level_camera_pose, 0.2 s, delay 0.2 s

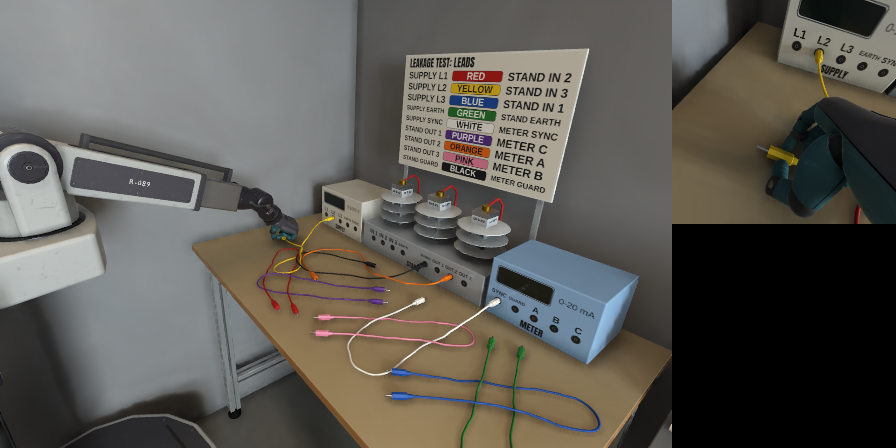R -185 558 1209, -22 92 31, 89 7 44, 0, tips 18 33 105, 20 58 103, 7 32 70, -8 29 64, -17 31 56. Base. Camera 557, 0 38 92, 100 -1 0
R454640552478592531589507544000t500500500i500500500m500500500r500500500l500500500 B500500500

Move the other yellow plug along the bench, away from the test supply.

R454640552478592531589507544004t499498499i499506501m499503514r499502512l500501512
